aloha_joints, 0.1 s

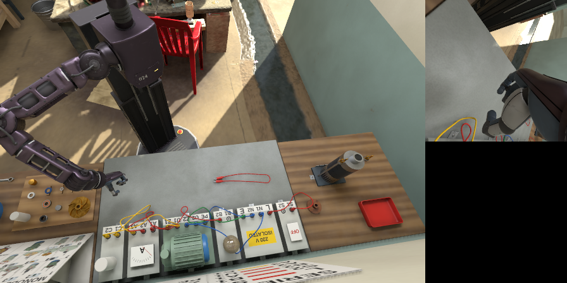R joints 40 91 -78 107 -64 41 36, 338 -357 141, 57 2 -82, -51 79 -34, 21, tips 13 16 90, 14 62 92, 6 36 62, -8 34 55, -18 33 50. Torso joints 788. Base. Camera 738 -250 1026, -32 33 -89, 67 74 3
[0.706, 1.583, -1.360, 1.863, -1.114, 0.721, 0.632, 0.26, 0.013, 0.016, 0.090, 0.014, 0.062, 0.092, 0.006, 0.036, 0.062, -0.008, 0.034, 0.055, -0.018, 0.033, 0.050, 0.788, 0.000, 0.000, 0.000]

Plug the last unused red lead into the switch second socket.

[0.776, 1.461, -1.293, 1.906, -1.371, 1.078, 0.827, 0.26, 0.012, 0.016, 0.090, 0.013, 0.063, 0.092, 0.006, 0.036, 0.062, -0.008, 0.034, 0.055, -0.018, 0.033, 0.050, 0.788, 0.000, 0.000, 0.000]
